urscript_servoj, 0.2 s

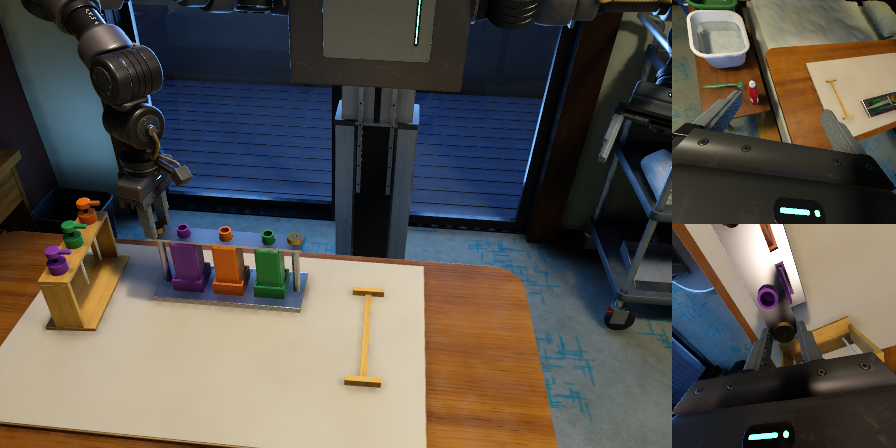R joints 108 48 -125 110 -66 4 -112, 481 -364 157, 0 0 -100, 99 -15 0, 34. L joints 59 93 -45 129 -50 -1 -75, 480 429 347, 69 -34 -64, -42 -91 3, 110. Torso joints 782. Base. Camera 1289 56 820, -79 -9 -61, -12 99 1
servoj([1.8818, 0.8355, -2.1749, 1.9146, -1.1587, 0.0737, -1.9584]) # right
rq_move(175) # right
servoj([1.0247, 1.6273, -0.7880, 2.2455, -0.8739, -0.0102, -1.3046]) # left
rq_move(0) # left
set_torso([0.782])
set_base([0.000, 0.000, 0.0000])

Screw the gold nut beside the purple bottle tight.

servoj([1.8818, 0.8355, -2.1750, 1.9179, -1.1590, 0.0723, -1.9554]) # right
rq_move(212) # right
servoj([1.0241, 1.6279, -0.7893, 2.2445, -0.8715, -0.0096, -1.3058]) # left
